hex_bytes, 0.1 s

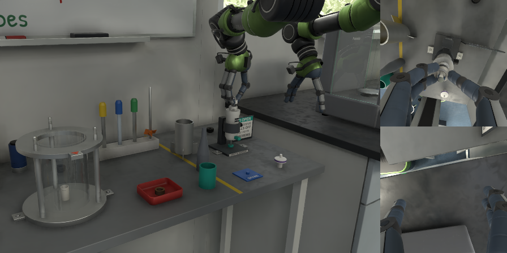R 388 291 1201, 0 100 0, -49 0 87, 126, tips 0 -75 146, 12 74 147, -12 74 147. L 144 266 1126, -5 100 -4, 75 6 66, 14, tips 0 14 143, 12 -16 146, -12 -17 146. Base. Camera 436, 1 31 95, 100 -3 0

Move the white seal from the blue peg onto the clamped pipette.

8008058048008008000008008008008008008008008008007FF7FC7DB800800800E61800800800800800800800800800800800800
